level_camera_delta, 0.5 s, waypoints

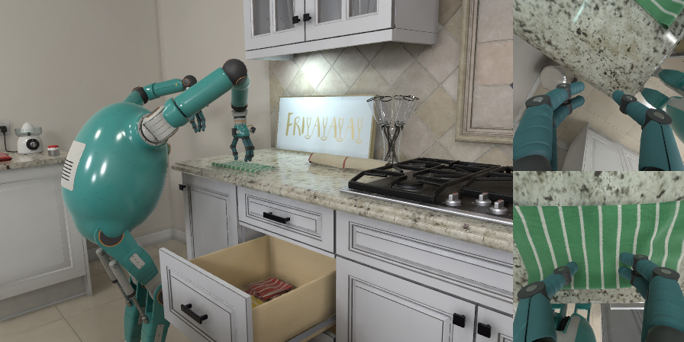R -75 284 1827, 1 100 -2, 69 -2 -72, 60, tips 0 -39 145, 12 38 147, -12 37 147. L -300 174 2104, 13 99 -6, -31 -2 -95, 40, tips 0 29 145, 12 -28 147, -12 -28 146. Base. Camera 1242, -1 19 98, 100 3 0

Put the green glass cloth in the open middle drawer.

R499525498500500500501t500499500i500500500m500500500 L500500500t500500500i500500500m500500500 B500500500
